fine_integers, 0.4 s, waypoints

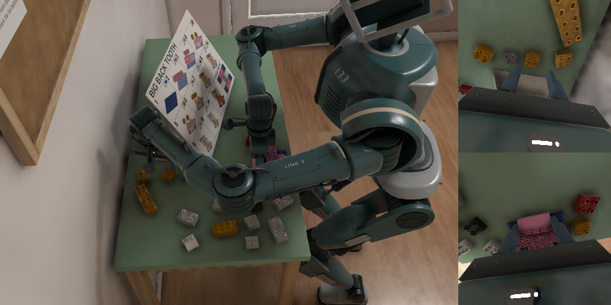R 306 63 759, -1 0 -100, 14 -99 0, 62. L 570 123 785, -2 -19 -98, 99 -12 0, 51. Base. Camera 268 843 1694, 10 -65 -76, -99 -12 -3
30574,6315,75899,31336,2224,-98,6244,57013,12285,78525,22457,19944,-2173,5144,0,0,0

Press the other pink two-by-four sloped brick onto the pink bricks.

29531,6257,75286,31321,2257,-95,5144,57011,12287,78525,22458,19946,-2176,5144,-11,-5,1
